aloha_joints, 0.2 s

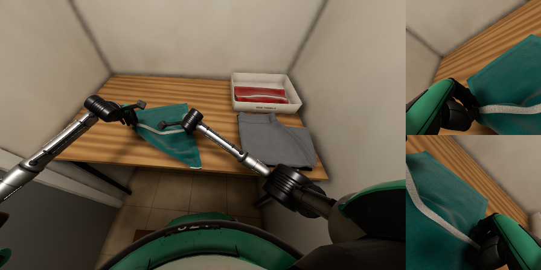R joints 33 10 -48 91 -1 -75 46, 517 -5 16, 5 1 -100, 100 6 5, 20, tips 15 33 123, 21 67 125, 4 68 125, -12 69 122, -28 71 109. L joints 36 48 -41 104 26 -71 51, 539 228 75, 4 1 -100, -99 -16 -4, 0, tips 15 -46 122, 21 -58 126, 5 -55 125, -13 -50 121, -28 -52 109. Torso joints 281. Base. Head -7 49. Camera 100 -31 529, 59 -7 -80, -12 -99 -1
[0.630, 0.830, -0.714, 1.823, 0.462, -1.234, 0.883, 0.00, 0.015, -0.046, 0.122, 0.021, -0.058, 0.126, 0.005, -0.055, 0.125, -0.013, -0.050, 0.121, -0.028, -0.052, 0.109, 0.576, 0.169, -0.837, 1.585, -0.012, -1.303, 0.799, 0.21, 0.015, 0.033, 0.123, 0.021, 0.067, 0.125, 0.004, 0.068, 0.125, -0.012, 0.069, 0.122, -0.028, 0.071, 0.109, 0.281, 0.000, 0.000, 0.000, -0.119, 0.851]

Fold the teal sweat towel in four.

[0.631, 0.828, -0.714, 1.821, 0.462, -1.235, 0.882, 0.00, 0.020, -0.077, 0.102, 0.020, -0.034, 0.114, 0.005, -0.044, 0.120, -0.013, -0.050, 0.121, -0.028, -0.052, 0.109, 0.572, 0.170, -0.839, 1.576, -0.011, -1.299, 0.800, 0.30, 0.015, 0.025, 0.125, 0.021, 0.067, 0.126, 0.004, 0.067, 0.126, -0.012, 0.067, 0.122, -0.028, 0.069, 0.109, 0.281, 0.000, 0.000, 0.000, -0.119, 0.852]
